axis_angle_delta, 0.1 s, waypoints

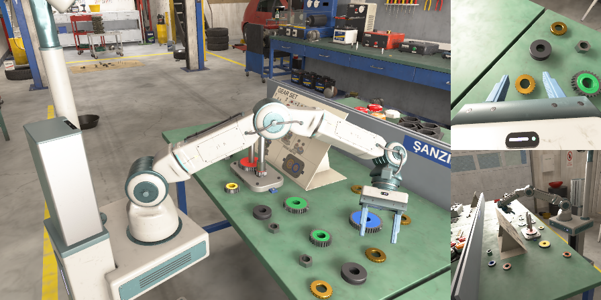R 457 -479 64, -63 -32 -71, -46 89 1, 64. Base. Camera -276 -767 644, 56 70 -43, 77 -63 -2

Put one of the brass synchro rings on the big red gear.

position: 0.0 -1.2 -0.3; rotation: -0.14 -0.10 0.99 2.7
base: 0.0 0.0 0.0
